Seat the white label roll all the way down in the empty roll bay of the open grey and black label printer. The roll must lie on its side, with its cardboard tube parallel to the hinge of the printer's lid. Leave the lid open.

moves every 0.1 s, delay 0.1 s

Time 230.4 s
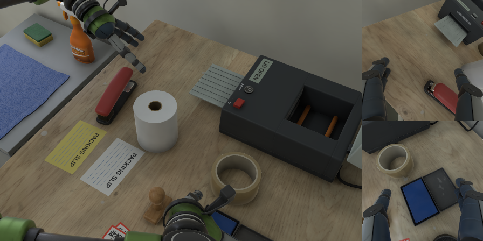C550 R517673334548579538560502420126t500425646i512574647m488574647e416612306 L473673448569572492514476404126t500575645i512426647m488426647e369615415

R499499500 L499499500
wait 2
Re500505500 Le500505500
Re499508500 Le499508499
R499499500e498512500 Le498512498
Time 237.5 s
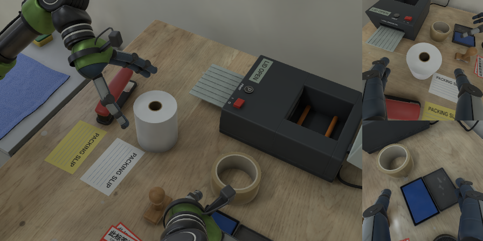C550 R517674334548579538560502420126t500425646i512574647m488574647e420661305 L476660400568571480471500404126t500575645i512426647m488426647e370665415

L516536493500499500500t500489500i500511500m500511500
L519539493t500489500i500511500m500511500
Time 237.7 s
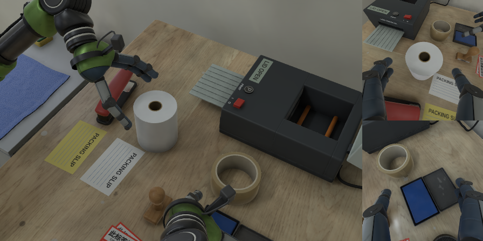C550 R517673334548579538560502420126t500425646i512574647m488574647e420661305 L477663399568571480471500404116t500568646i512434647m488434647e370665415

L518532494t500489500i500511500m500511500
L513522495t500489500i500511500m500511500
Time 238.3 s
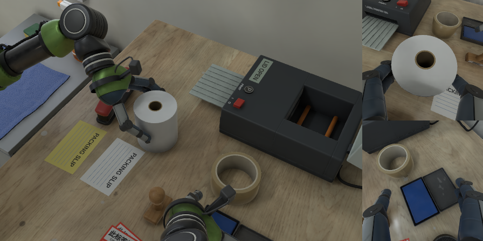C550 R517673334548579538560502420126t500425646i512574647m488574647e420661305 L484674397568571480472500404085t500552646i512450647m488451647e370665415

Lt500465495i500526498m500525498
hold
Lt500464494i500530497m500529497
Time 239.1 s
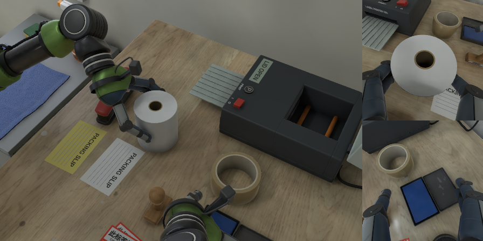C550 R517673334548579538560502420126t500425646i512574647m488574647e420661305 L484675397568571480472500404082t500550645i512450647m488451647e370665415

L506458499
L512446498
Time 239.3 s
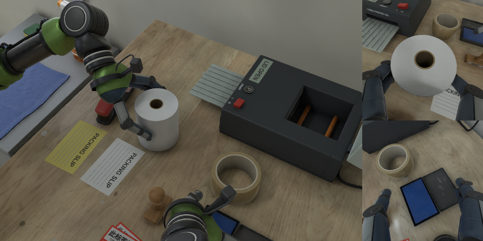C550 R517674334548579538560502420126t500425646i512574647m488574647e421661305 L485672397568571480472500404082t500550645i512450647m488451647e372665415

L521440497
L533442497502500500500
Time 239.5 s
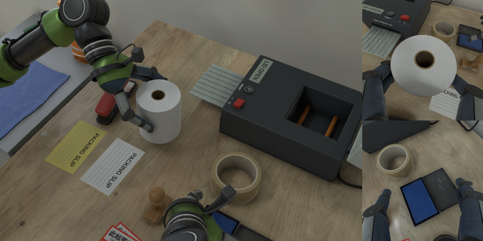C550 R517673334548579538560502420126t500425646i512574647m488574647e420661305 L486664396568571480472500404082t500550645i512450647m488451647e377664416

L542448498505500499500
L543461498511500499500
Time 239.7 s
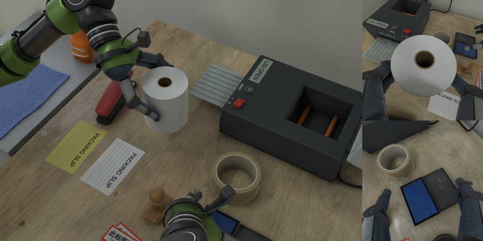C550 R517673334548579538560502420126t500425646i512574647m488574647e420661305 L491654396568571481472500404082t500550645i512450647m488451647e386663416

L539471499517499497500
L531480499521499496500
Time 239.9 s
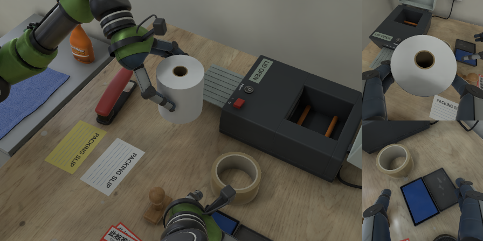C550 R517674334548579538560502420126t500425646i512574647m488574647e420661305 L499648395568571484472505404082t500550645i512450647m488451647e397660417

L525485499523500495500
L521489500524501495500
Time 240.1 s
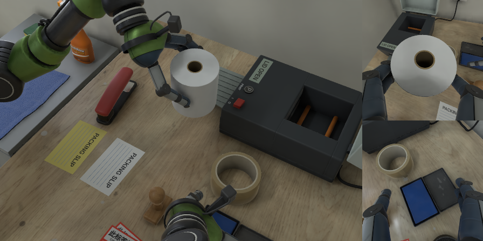C550 R517674334548579538560502420126t500425646i512574647m488574647e420661305 L505645395569572492473516405082t500550645i512450647m488451647e405658415

L520491500524502495500
L521493501524503495500
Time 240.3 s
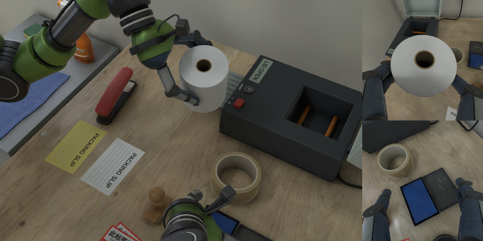C550 R517674334548579538560502420126t500425646i512574647m488574647e420661305 L508643395571570501473529408082t500550645i512450647m488451647e409656413

L521495502524505494500
L521495502523506494500
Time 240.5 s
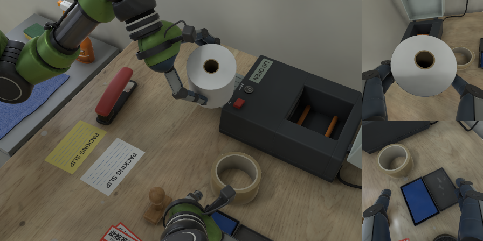C550 R517674334548579538560502420126t500425646i512574647m488574647e420661305 L512642396573567510473542413082t500550645i512450647m488451647e412654411

L521496503523507494500
L521496503522509494500
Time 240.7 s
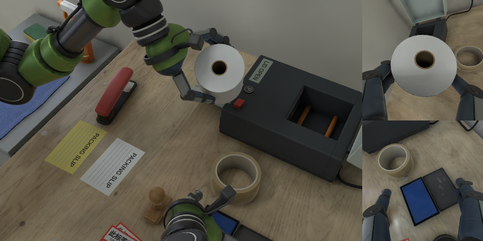C550 R517674334548579538560502420126t500425646i512574647m488574647e420661305 L516641396576563516472554421082t500550645i512450647m488451647e414653409

L522498504522510494500
L522499505521511495500
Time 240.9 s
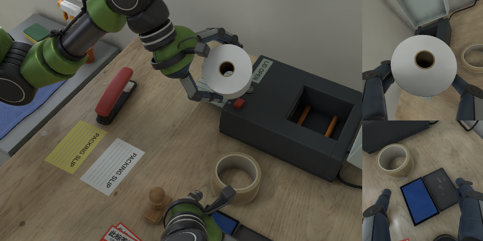C550 R517674334548579538560502420126t500425646i512574647m488574647e420661305 L520641397579558520470564429082t500550645i512450647m488452647e415652408

L522499505521512495500
L521500505520513496500
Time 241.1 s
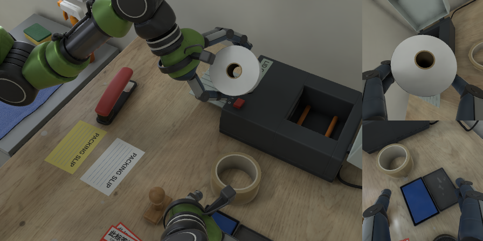C550 R517674334548579538560502420126t500425646i512574647m488574647e420661305 L524641397582553522469573440082t500550645i512450647m488452647e416652407

L520501506520514497500
L520501506519515499500
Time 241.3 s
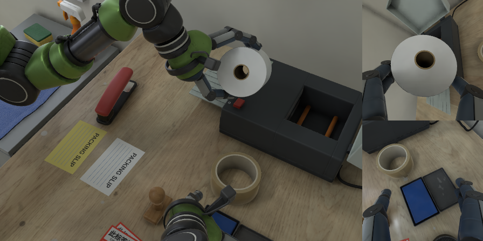C550 R517674334548579538560502420126t500425646i512574647m488574647e420661305 L528641398585549522467580451082t500550645i512451647m488452647e418651406

L519501507519516500500
L519501507518516501500
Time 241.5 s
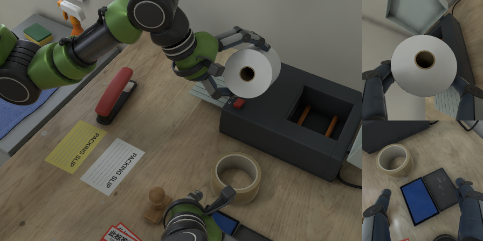C550 R517674334548579538560502420126t500425646i512574647m488574647e420661305 L532642399587545520464586463082t500550645i512451647m488452647e419650406

L518503507518516503500
L517502507518516504500
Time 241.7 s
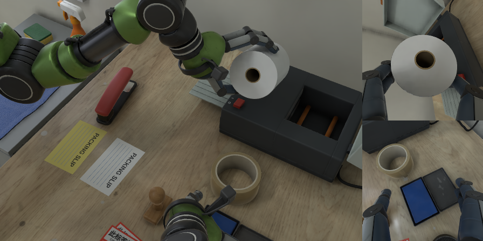C550 R517674334548579538560502420126t500425646i512574647m488574647e420661305 L535642400588544516461589475082t500550645i512451647m488452647e421649406

L515503507518516505500
L514503507518515506500
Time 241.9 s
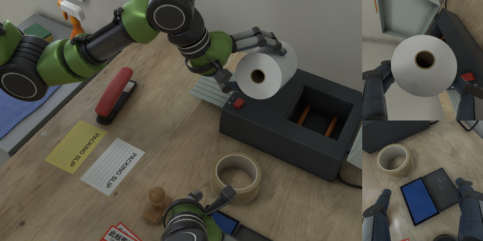C550 R517674334548579538560502420126t500425646i512574647m488574647e420661305 L538643401589544513457590488082t500550645i512451647m488452647e423647407

L513503507517515507500
L512504506517514509500
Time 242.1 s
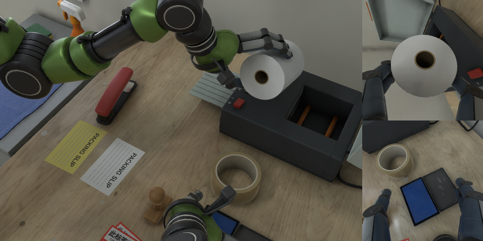C550 R517674334548579538560502420126t500425646i512574647m488574647e420661305 L541644402588546509454589501082t500550645i512451647m488452647e425646407

L510504506518514510500
L509504505518513511500
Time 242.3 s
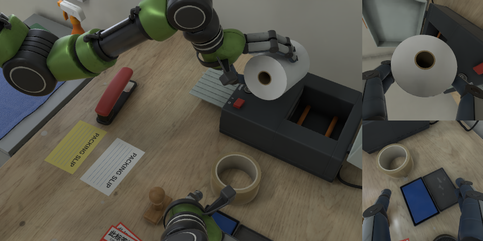C550 R517674334548579538560502420126t500425646i512574647m488574647e420661305 L544645403587549507451586514082t500550645i512451647m488452647e428643407

L508503504518512511500
L507503504518511511500
